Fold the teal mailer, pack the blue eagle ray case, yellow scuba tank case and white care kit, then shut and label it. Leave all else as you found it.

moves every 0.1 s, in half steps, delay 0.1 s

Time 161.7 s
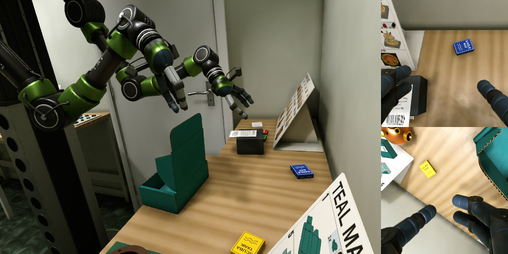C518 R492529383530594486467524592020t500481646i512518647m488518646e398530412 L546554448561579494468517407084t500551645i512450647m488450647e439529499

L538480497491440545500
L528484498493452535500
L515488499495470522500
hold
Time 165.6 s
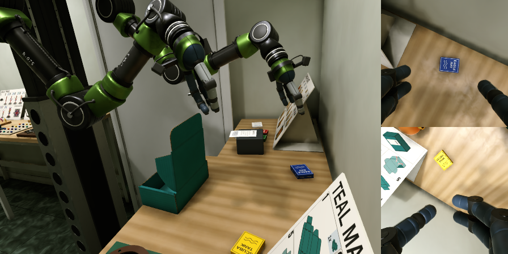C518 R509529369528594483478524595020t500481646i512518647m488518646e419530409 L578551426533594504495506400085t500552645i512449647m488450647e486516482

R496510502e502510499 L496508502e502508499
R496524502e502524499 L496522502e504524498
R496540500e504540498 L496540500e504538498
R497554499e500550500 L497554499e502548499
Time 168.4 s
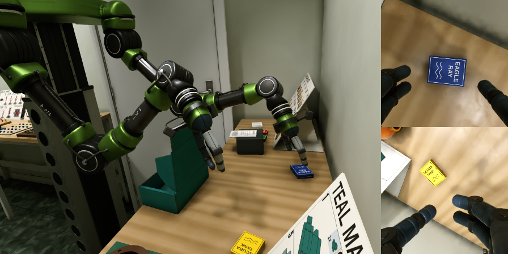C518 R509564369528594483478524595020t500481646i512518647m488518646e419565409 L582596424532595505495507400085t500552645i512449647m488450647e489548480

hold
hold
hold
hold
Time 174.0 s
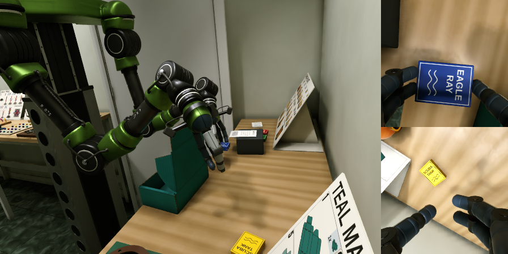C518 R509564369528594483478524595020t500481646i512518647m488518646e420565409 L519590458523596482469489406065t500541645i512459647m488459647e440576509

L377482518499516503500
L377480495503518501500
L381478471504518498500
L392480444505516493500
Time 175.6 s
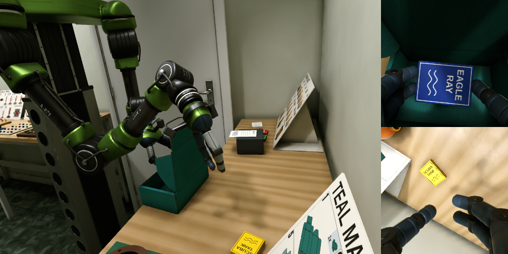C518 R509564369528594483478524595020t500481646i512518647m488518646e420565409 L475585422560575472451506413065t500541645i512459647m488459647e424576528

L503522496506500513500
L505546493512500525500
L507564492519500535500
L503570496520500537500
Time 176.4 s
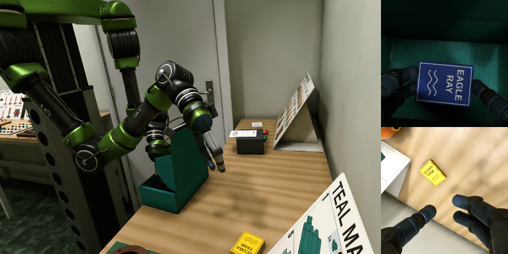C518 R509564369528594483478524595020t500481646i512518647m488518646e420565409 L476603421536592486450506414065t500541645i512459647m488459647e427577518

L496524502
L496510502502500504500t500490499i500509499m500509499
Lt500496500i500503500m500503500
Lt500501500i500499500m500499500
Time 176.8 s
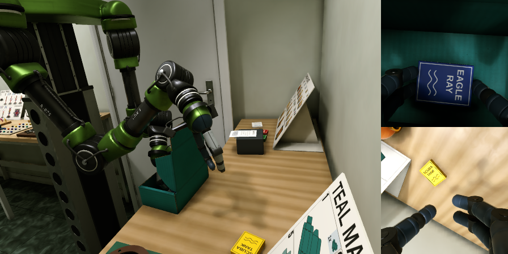C518 R509564369528594483478524595020t500481646i512518647m488518646e420565409 L475607421531594488449506414065t500541645i512459647m488459647e427577517

Lt500502500i500498500m500498500
Lt500503500i500497500m500497500
Lt500504500i500496500m500496500
Lt500508500i500494500m500494500
Lt500509500i500496500m500496500
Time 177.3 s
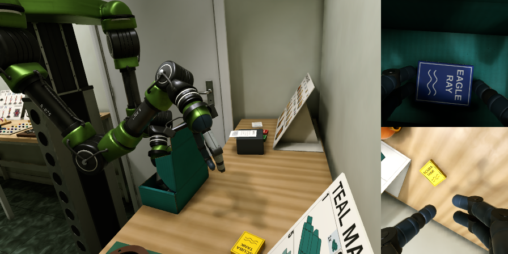C518 R509564369528594483478524595020t500481646i512518647m488518646e420565409 L475607421531594488449506414072t500544645i512455647m488455647e428577516

Lt500508500
hold
hold
hold
R504510489514522487500t500498500i500502500m500502501 L500466500494500487500t500501501
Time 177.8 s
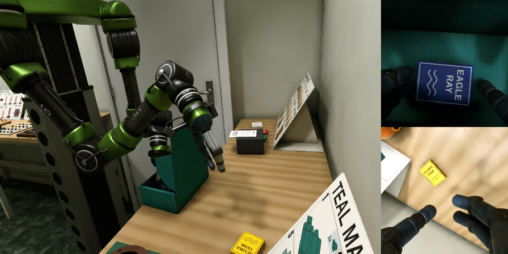C518 R509564369528594483478524595020t500481646i512518647m488518646e420565409 L475607421531594488449506414083t500552645i512452647m488452647e428577517

R508520480528544475500t500496500i500504500m500504501 L500432500488500475500t500500501
R513530471539560465500 L500410500480500463500t500498500
R514532469541564465500t500497500i500503500m500503500 L498410501478500460500t500497500
R514534469542566464500t500497500i500503500m500503500 L498416501475500459500
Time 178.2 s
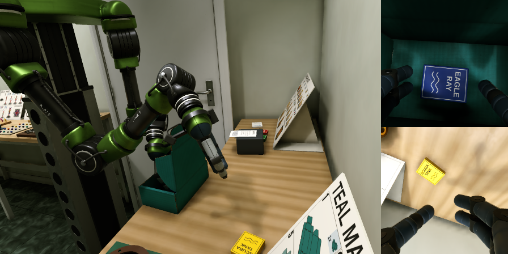C518 R511567366536592488500513599026t500478646i512521647m488521647e420565407 L476598421541589482450506414083t500552646i512452647m488452647e426577520

R515534471542566464500t500497500i500503500m500503500 L498426501476500460500
R515534471541568465500t500497500i500503500m500504500 L498450501484500472500t500499500
R515532472541568465500t500497500i500503500 L498474501
R514532473541568466500t500497500i500504500m500504500
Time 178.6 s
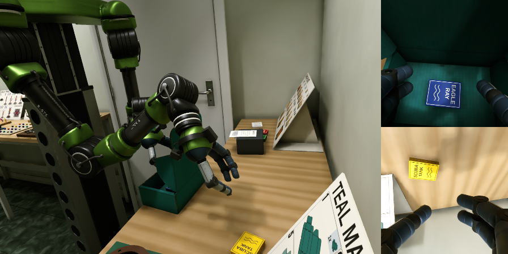C518 R514573361552585493538484591033t500474646i512524647m488524647e419564404 L476585421560575471451506413081t500550646i512452647m488452647e424576527

R515532475541568466500
R513532476540568467500t500496500i500504500m500504500
R514532480540570469500
R513530480539570470500t500496500i500504500m500504500
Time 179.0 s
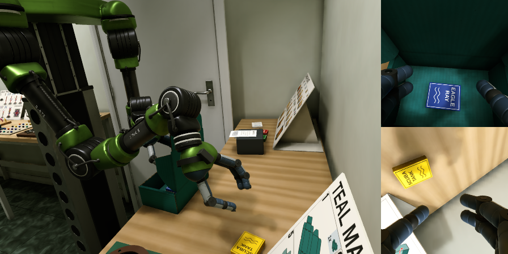C518 R517579357565575489564454562040t500471646i512528647m488528647e418565401 L476584421561574471451506413081t500550646i512452647m488452647e424576528

R512528483540570472500
R511524486540570472500t500496500i500504500m500504500
R510522488540572473500
R509518491540572476500t500496500i500504500m500504500
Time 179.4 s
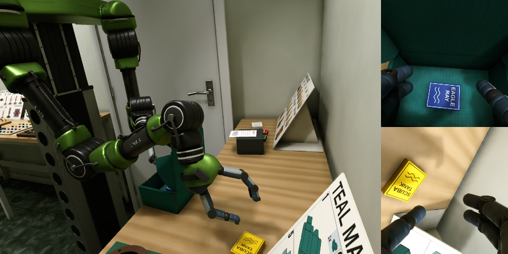C518 R520584353570567477571433520048t500467646i512532647m488532647e418564400 L476584421561574471451506413081t500550646i512452647m488452647e424576528

R507516492539574479500
R506512495540574482500t500496500i500504500m500505500
R505510497541574484500
R502506499542574486500t500495500i500505500m500505500
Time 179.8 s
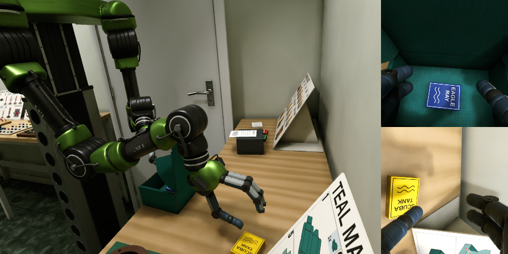C518 R521587351566565462560424473056t500463646i512536647m488536647e419564399 L476584421561574471451506413081t500550646i512452647m488452647e424576528

R501502502543574488500
R499500503544574490500t500496500i500505500m500504500
R497498504545572491500t500496500i500504500m500504500
R497496504544572494500t500496500i500504500m500504500
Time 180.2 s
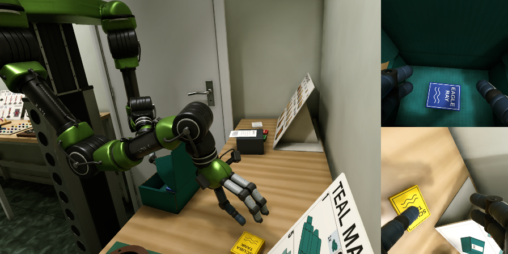C518 R522588351551572453533433434066t500458646i512541647m488541647e422561397 L476584421561574471451506413081t500550646i512452647m488452647e424576528

R495492504544572494500t500496500i500504500m500504500
R495492504547572495500t500497500i500504500m500504500
R494490505547572495500t500496500i500505500m500505500
R494490505547572495500
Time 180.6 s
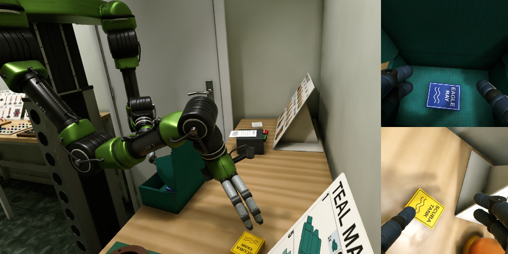C518 R521588352534583455497453412075t500454646i512545647m488545647e426558395 L476584421561574471451506413081t500550646i512452647m488452647e424576528

R494490505547572495500t500496500i500504500m500504500
R494490505546570498500m500502499
R494492505544566499500t500497499i500503499m500502499
R493492504537556498500i500502500
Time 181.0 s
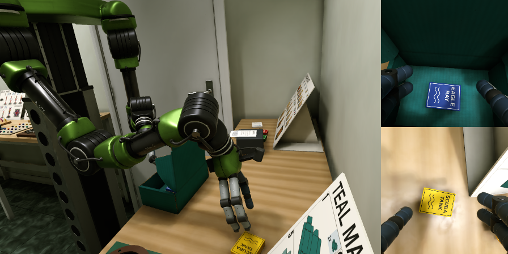C518 R520587353519593468457479412083t500449646i512550647m488550647e427556391 L476584421561574471451506413081t500550646i512452647m488452647e424576528

R495492503530546497500i500501500
R496494502519528497500m500501500
hold
hold
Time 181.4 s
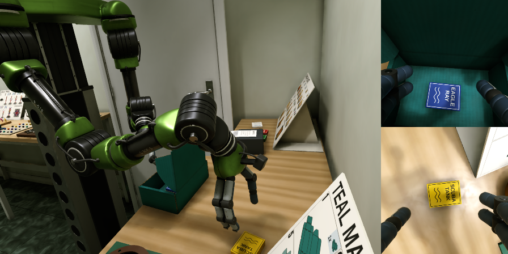C518 R519586354513598482433495426087t500448645i512552647m488551646e427556389 L476584421561574471451506413081t500550646i512452647m488452647e424576528

hold
R498534496500496500500
R501568493500492500500
R502586490500492500500
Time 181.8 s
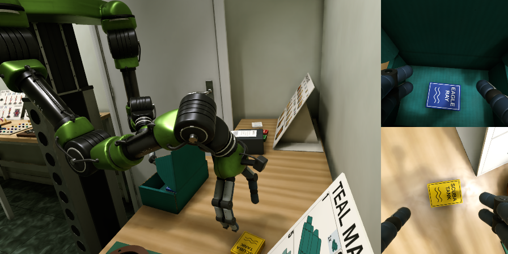C518 R519589353513598483432496426087t500448645i512552647m488551646e427556389 L476584421561574471451506413081t500550646i512452647m488452647e424576528

R504576494
R501548497
hold
R498504501
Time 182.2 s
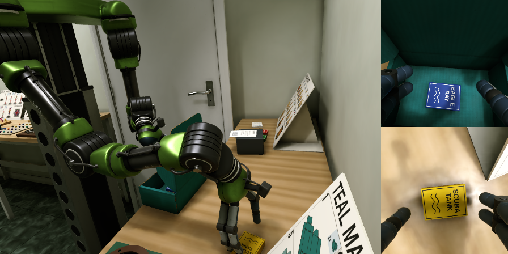C518 R520600352513598484435496424087t500448645i512552647m488551646e426556389 L476584421561574471451506413081t500550646i512452647m488452647e424576528

hold
hold
R498500501
R500506500500498500500
R500510500
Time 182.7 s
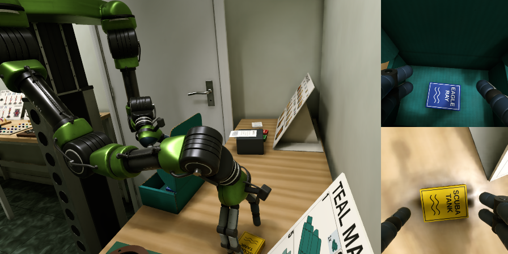C518 R520601352513598484435496424087t500448645i512552647m488551646e426556389 L476584421561574471451506413081t500550646i512452647m488452647e424576528

R499512498
R499512498
R499512498
R500512500
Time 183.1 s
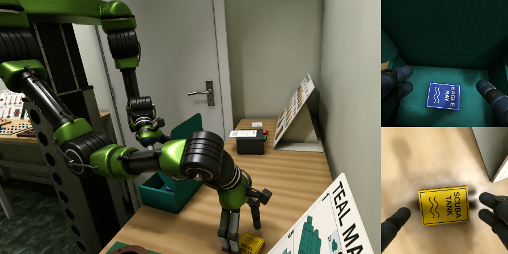C518 R520604351513598484435496424087t500448645i512552647m488551646e426556389 L476584421561574471451506413081t500550646i512452647m488452647e424576528

R500512500
R500512500
R500512500
R500512500
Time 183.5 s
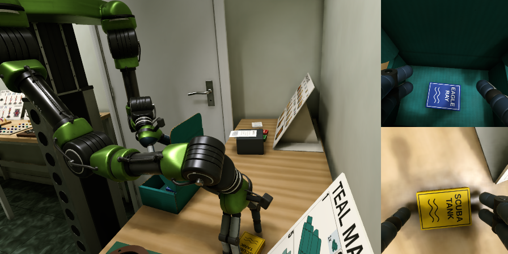C518 R520606351513598484435496424087t500448645i512552647m488551646e426556389 L476584421561574471451506413081t500550646i512452647m488452647e424576528

R500512500
R498508501
R498504501
hold
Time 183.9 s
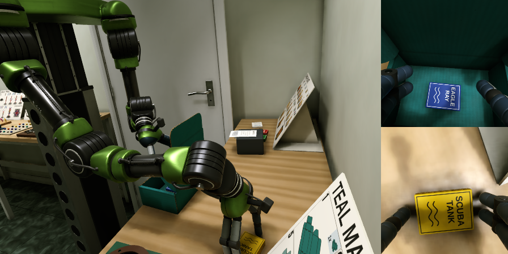C518 R521608351513598484435496424087t500448645i512552647m488551646e426556389 L476584421561574471451506413081t500550646i512452647m488452647e424576528

hold
Rt500509500i500493500m500492500
Rt500513500i500488500m500488500
Rt500513500i500488500m500488500
Rt500502500i500499500m500499500
Rt500505500i500497500m500496500
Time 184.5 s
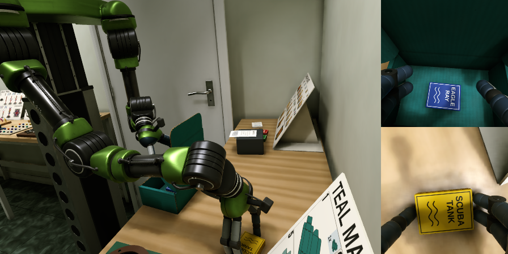C518 R521608351513598484435496424068t500457645i512542647m488542646e426556389 L476584421561574471451506413081t500550646i512452647m488452647e424576528

Rt500511499i500493499m500492499
Rt500515498i500490499m500489499
hold
Rt500515498i500489499m500488499
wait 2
R496476502 L508456489500500527500
R493452504 L519414480498498555500
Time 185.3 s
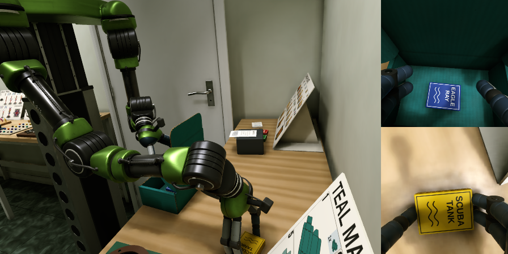C518 R521608351513598484435496424065t500459645i512541646m488541646e426556389 L476584421561574471451506413081t500550646i512452647m488452647e424576528

R482430509 L531376481496498573500
R462428514501500497500 L535370494495498576500
R431444523505500496500 L538368519494496570500
R400464529507500492500 L543374537491490563500
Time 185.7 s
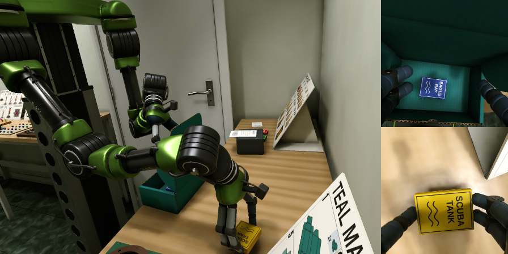C518 R518599352514598484435497424065t500459645i512541646m488541646e424558389 L480568418532590470454487412081t500550646i512452647m488452647e434577506

R379480535509500491500 L550382551488482553500
R374486537509500491500 L559396558487474542500
R374488537509500491500 L578422555491464527500
R374488539510500493500 L597454544496456515500
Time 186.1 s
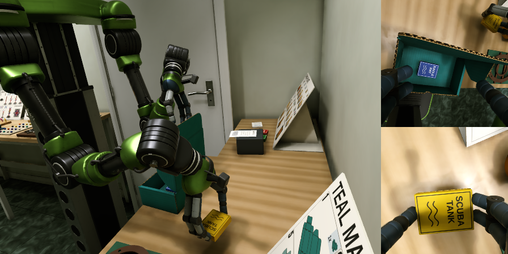C518 R500594357519597488435503424065t500459645i512541646m488541646e409568395 L488548425504593464469467411081t500550646i512452647m488452647e453572493

R375488541510500493500 L607500528502452504500
R376488543510500493500 L605538513508450494500
R379486548507498492500 L595572503513452485500
R380484555505498493500 L585590496517456480500
